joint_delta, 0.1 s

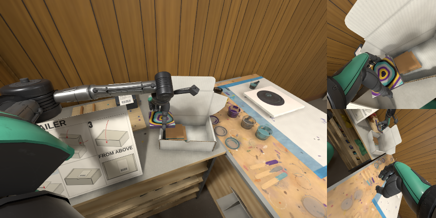R joints -1 57 24 124 90 -88 -49, 384 -318 293, 24 -8 -97, 35 94 1, 25, tips 15 27 124, 21 67 125, 4 66 125, -13 67 122, -27 69 109. L joints 63 59 -72 116 45 -94 88, 455 258 169, -16 -2 -99, -79 -60 14, 96, tips 15 15 122, 21 -102 125, 4 -101 125, -12 -101 122, -28 -97 106. Torso joints 339. Base. Head 29 40. Camera 92 41 603, 64 37 -67, 48 -88 -2

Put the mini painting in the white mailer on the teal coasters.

R500500500500500500500499t500500500i501501500m500500500r500500500l500500500 L485441473460414565493490t500488503i499507502m500502500r501502500l500500500 B500500500
